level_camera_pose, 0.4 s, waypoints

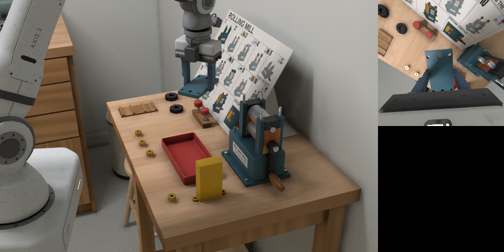R 12 514 1130, 0 100 0, 87 0 -49, 60. Base. Camera 1551, -1 49 87, 100 3 0
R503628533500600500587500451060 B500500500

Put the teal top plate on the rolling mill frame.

R520615516500600500600500497050
